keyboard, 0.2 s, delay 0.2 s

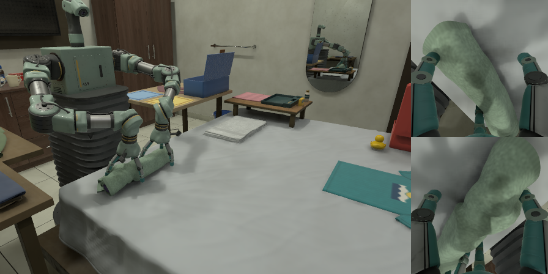R -330 542 970, -18 98 11, -84 -21 51, 142, tips 0 -82 146, 71 41 147, -71 41 147. L -224 538 1105, -18 98 11, 83 21 -51, 142, tips 0 82 146, 73 -42 145, -71 -41 147. Base. Camera 597, 0 37 93, 100 0 0

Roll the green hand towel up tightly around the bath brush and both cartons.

R> a2 r19 w1 k1 l2 L> a1 r17 w2 k1 l2
